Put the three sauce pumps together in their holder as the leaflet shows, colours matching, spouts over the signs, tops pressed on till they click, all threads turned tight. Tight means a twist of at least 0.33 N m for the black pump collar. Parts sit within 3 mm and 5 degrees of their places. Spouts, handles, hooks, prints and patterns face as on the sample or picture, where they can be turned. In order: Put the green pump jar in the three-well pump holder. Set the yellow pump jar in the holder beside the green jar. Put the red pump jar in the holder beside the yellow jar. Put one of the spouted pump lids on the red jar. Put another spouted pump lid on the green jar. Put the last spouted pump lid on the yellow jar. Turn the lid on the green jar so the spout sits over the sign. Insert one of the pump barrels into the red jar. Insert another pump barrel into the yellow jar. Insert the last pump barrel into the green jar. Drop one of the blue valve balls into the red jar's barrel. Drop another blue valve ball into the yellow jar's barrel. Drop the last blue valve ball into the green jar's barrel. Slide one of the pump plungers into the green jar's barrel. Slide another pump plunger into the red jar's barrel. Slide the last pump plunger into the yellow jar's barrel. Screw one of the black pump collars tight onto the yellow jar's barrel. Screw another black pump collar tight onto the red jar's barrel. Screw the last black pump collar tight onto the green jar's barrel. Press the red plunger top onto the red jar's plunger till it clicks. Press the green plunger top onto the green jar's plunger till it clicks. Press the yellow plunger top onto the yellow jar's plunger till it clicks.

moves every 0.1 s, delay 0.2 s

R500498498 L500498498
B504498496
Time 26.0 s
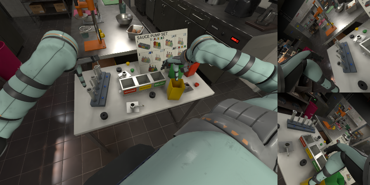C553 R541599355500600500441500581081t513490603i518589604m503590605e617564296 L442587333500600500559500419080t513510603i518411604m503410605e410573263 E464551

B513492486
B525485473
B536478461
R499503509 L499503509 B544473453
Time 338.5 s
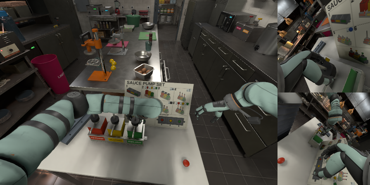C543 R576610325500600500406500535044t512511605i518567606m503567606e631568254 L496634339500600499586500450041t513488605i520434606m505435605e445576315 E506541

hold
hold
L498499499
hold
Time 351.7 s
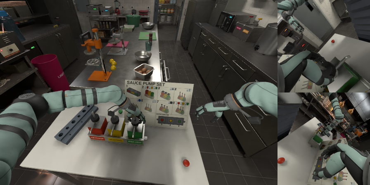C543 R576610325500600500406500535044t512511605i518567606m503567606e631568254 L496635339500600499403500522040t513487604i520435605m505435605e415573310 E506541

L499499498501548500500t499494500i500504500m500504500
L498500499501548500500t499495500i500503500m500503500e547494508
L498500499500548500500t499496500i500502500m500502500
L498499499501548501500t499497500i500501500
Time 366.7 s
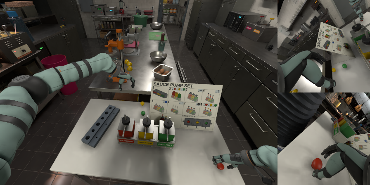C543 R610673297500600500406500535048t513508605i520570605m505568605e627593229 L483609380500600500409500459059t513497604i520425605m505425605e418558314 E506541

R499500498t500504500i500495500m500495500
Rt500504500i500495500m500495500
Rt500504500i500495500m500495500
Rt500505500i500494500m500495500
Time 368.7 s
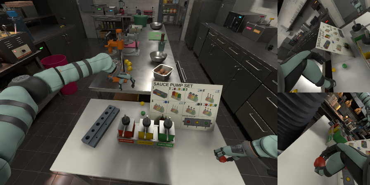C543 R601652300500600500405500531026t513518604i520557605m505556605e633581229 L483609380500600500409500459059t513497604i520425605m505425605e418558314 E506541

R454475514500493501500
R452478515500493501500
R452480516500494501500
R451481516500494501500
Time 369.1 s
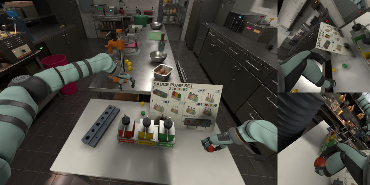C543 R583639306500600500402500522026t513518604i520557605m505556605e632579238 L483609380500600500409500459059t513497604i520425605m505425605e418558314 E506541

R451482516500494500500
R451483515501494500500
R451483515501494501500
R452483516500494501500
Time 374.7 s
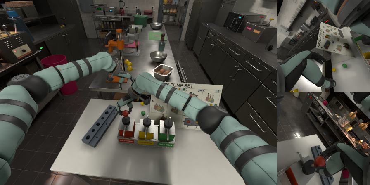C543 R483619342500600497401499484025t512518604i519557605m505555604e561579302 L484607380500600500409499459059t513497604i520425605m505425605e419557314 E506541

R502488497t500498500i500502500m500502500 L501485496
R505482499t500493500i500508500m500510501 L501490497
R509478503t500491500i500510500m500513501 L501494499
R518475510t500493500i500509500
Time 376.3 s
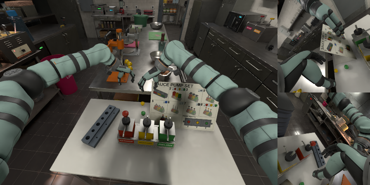C543 R514594359500600500401500484050t512508604i520570605m505570605e573562304 L484599379499600500409499459059t513497604i520425605m505425605e418552313 E506541

hold
hold
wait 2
R500499498 L502498498
hold
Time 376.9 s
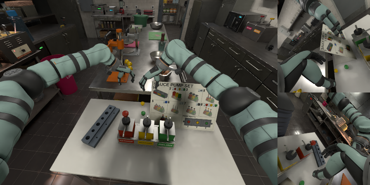C543 R515593360500600500401500484050t512508604i520570605m505570605e573562304 L484599379499600500409499459059t513497604i520425605m505425605e418552313 E506541

hold
hold
B500496500
B500483500
L503498498 B500470501
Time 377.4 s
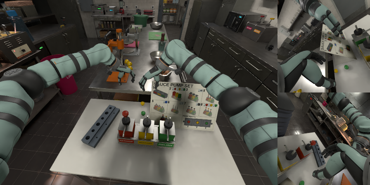C543 R515594360500600500401500484050t512508604i520570605m505570605e573562304 L484599379499600500409499459059t513497604i520425605m505425605e418552313 E506541

B500464501
B500469500
B500483500
hold
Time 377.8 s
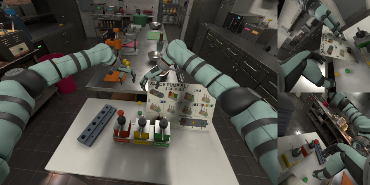C543 R517593360501600500401500484050t512508604i520570605m505570605e576562304 L486599379500600500409500459059t513497604i520425605m505425605e421552313 E506541

hold
hold
hold
hold
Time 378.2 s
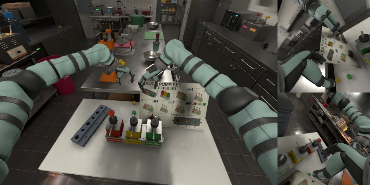C543 R513594360500600500401500484050t512508604i520570605m505570605e569562305 L482599379499600500409499459059t513497604i520425605m505425605e415553313 E506541

hold
hold
hold
hold
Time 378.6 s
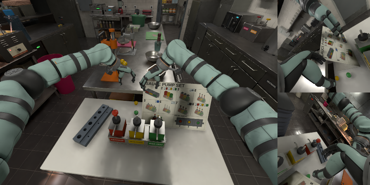C543 R516594360500600500401500484050t512508604i520570605m505570605e574562304 L485599379499600500409499459059t513497604i520425605m505425605e419552313 E506541

hold
R498501499 L498501499
R502506498e497510501 L502505498e502515502
R504511498e498518502 L504511498e502525502
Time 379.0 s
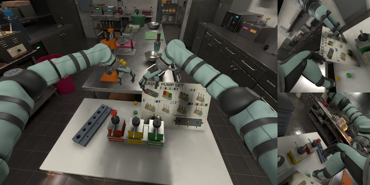C543 R515593360500600500401500484050t512508604i520570605m505570605e573562304 L484599379500600500409499459059t513497604i520425605m505425605e418552313 E506541

R503517499e498523503 L502517499e501529503
R501519499e499525503 L500519500e501530503
R499524499e500527503 L499524499e501532503
R499521499e500525503 L499521498500500500500e500528503
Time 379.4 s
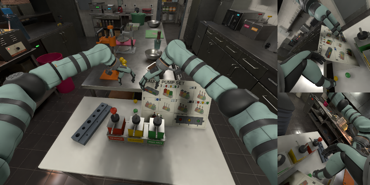C543 R515594359500600500401500484050t512508604i520570605m505570605e572564304 L484599378499600500409499459059t513497604i520425605m505425605e417556313 E506541

R500518498e501523504 L500517498e500525504
R501517498e501522504 L501517498e500525504
R502518498499500500500e501523504 L501519498e500525504
R501519499e501523504 L501519499e500525504
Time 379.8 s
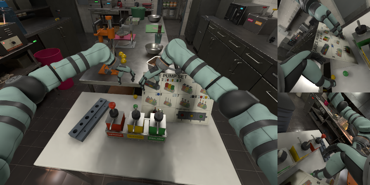C544 R515595356500600500401500484050t512508604i520570605m505570605e574566302 L484600375499600500409499459059t513497604i520425605m505425605e417559311 E506541

R500518499e502523505 L501518499e500524505
R500518499e503524505 L500518499e500524505
R501519498e504524505 L500519499e499526505
R501519498e504524505 L500519499499500500500e499526505
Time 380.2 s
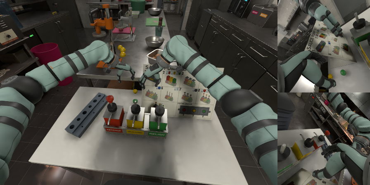C546 R514594353500600499401500484050t512508604i520570605m505570605e575567300 L483600371499600499409499459059t513497604i520425605m505425605e415560308 E506541

R500519498e503524505 L501519498e499525505
R500518499e503523506 L501517498e498523505
R501518499e504523506 L500518499e498524505
R501519498e504524506 L500519499e498526505
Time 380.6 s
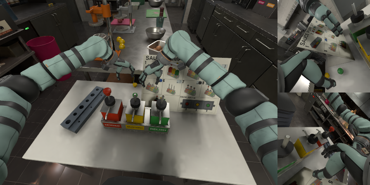C548 R514593348500600499401500484050t512508604i520570605m505570605e577567297 L483599367499600499409499459059t513497604i520425605m505425605e413561305 E506541

R500517499e504523506 L501517498e498524506
R501518499e505523507 L501518498e497525506
R501519498e506524507 L500518499501500500500e497526506
R500516498e505522507 L500516499e497524506
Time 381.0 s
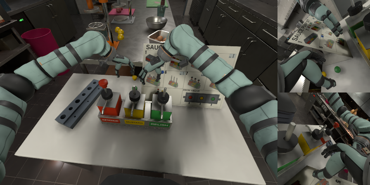C551 R513591343500600499401500484050t512508604i520570605m505570605e579567294 L482596361499600499409499459059t513497604i520425605m505425605e410560302 E506541

R500511498e505518508 L500512498e497521507
R500507498501500500500e505513507 L500506498e498516506
R501501498 L501500498e501509504
hold
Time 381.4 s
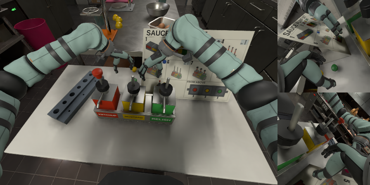C553 R513587336500600499401500484050t512508604i520570605m505570605e582565291 L482593355499600500409499459059t513497604i520425605m505425605e407559298 E506541

hold
L500500498500500500500
R500501499
hold
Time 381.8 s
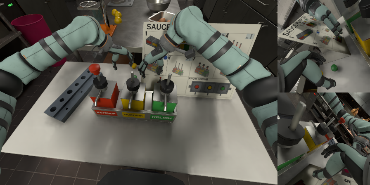C554 R512585334500600500401500484050t512508604i520570605m505570605e583563291 L481590353499600500409499459059t513497604i520425605m505425605e406558297 E506541

R504500499 L502502500
R509498498500501500500 L505505501500499500500
R518497497500505500500 L509510504500496500500
R526496497500509501500 L512515507501493500500
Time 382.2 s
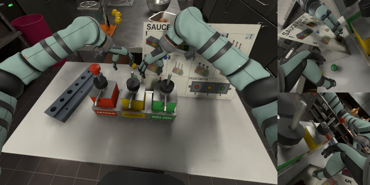C554 R513585334500600500401500484050t512508604i520570605m505570605e583563290 L482590353499600500409499459059t513497604i520425605m505425605e407558297 E506541

R531496497500513501500 L515520509501490500500
R533496497500517500500 L517523510500488500500
R533495497499518500500 L515523509500488500500
R533495497499518500500 L511520506501490500500
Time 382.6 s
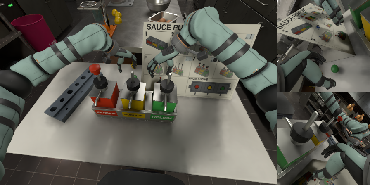C554 R523584333500600500400500497050t512508604i520570605m505570605e593564286 L487597357500600500414500450059t513497604i520425605m505425605e411561299 E506541

R532496497500519500500 L507515503501493500500
R532495497500518500500 L504511502
R532495497500518500500 L502507501
R532495497500518500500 L500504499500499500500
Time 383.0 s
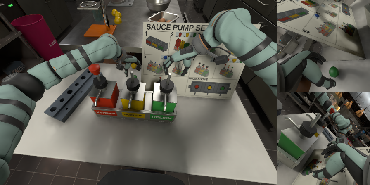C554 R538582333499600500403499526050t512508604i520570605m505570605e607563278 L492606360500600500422499437059t513497604i520425605m505425605e416565300 E506541

R530495497499516500500
R527496497499513500500 L500500499
R523497498500509499500
R517496498500504499500
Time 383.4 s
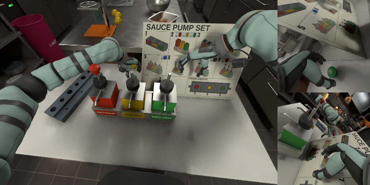C554 R552580332499600500414499551050t512508604i520570605m505570605e617560268 L492609361500600500423499436059t513497604i520425605m505425605e416567301 E506541

R510497498500501500500 L499498499
R505498499
R502499499
hold
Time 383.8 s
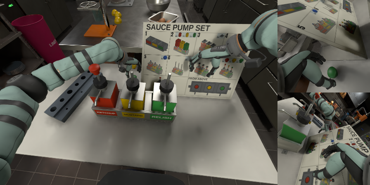C554 R560579331499600500418499558050t512508604i520570605m505570605e621558263 L492609361500600500423499436059t513497604i520425605m505425605e417567301 E506541

hold
L499499498t500498500i500501500m500501500
L499501498t500494500i500505500m500505500
L500505498
L500508498t500495500i500505500m500505500
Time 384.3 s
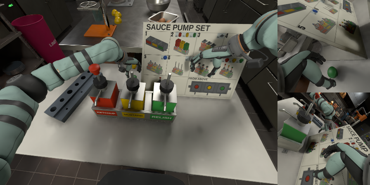C554 R561579331499600500418499558050t512508604i520570605m505570605e621558263 L492609361500600500423499436059t513496604i520425605m505425605e416567300 E506541

L499510499t500495500i500505500m500505500
L499511499t500495500i500505500m500505500
L499508499i500505500m500505500
L499504499t500496500i500505500m500505500
